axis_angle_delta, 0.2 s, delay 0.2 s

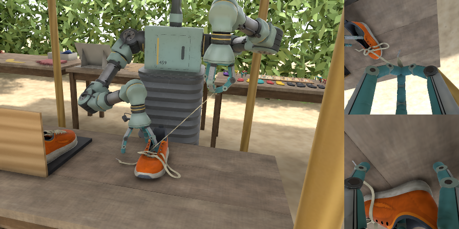R 395 -72 26, 9 15 -99, -49 87 9, 142, tips 0 -82 146, 71 41 147, -71 41 147. L 573 204 327, 0 0 -100, -12 99 0, 0, tips 0 6 135, 6 -5 135, -6 -4 134. Base. Camera 1448 172 535, -94 -11 -32, -13 99 5

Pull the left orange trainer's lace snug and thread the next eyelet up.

right position: 0.0 -0.1 -0.3; rotation: -0.83 0.52 -0.19 1.0; gripper: 13.3; thumb: 0.0 -0.1 0.0; index: 0.0 0.0 0.0; middle: 0.5 -0.5 0.2
left position: 0.9 3.2 5.0; rotation: 0.01 0.01 1.00 7.5; thumb: 0.0 -0.7 -0.5; index: -0.9 0.6 -0.7; middle: 0.7 0.5 -0.5
